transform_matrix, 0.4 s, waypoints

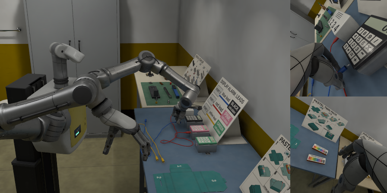R 442 -449 378, 0 0 -100, 100 0 0, 104, tips 9 -10 133, 25 112 135, 6 113 135, -11 113 131. L 561 511 28, -25 -6 -97, 25 -97 0, 0, tips 18 -41 122, 19 -61 123, 7 -49 68, -11 -47 60. Base. Camera 619 -1275 886, -13 92 -36, 99 15 1
right matrix: 0.000 1.000 -0.002 0.442 1.000 0.000 -0.001 -0.449 -0.001 -0.002 -1.000 0.378; gripper: 0.104; thumb: 0.009 -0.010 0.133; index: 0.025 0.112 0.135; middle: 0.006 0.113 0.135; ring: -0.011 0.113 0.131
left matrix: 0.936 0.248 -0.248 0.561 0.241 -0.969 -0.060 0.511 -0.255 -0.003 -0.967 0.028; gripper: 0.000; thumb: 0.018 -0.041 0.122; index: 0.019 -0.061 0.123; middle: 0.007 -0.049 0.068; ring: -0.011 -0.047 0.060
base: 0.000 0.000 0.000

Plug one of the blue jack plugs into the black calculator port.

right matrix: 0.000 1.000 -0.003 0.442 1.000 0.000 -0.001 -0.449 -0.001 -0.003 -1.000 0.378; middle: 0.007 0.113 0.135
left matrix: 0.944 0.257 -0.206 0.570 0.252 -0.966 -0.051 0.513 -0.212 -0.004 -0.977 0.029; thumb: 0.021 -0.066 0.109; index: 0.024 -0.039 0.109; middle: 0.007 -0.049 0.067
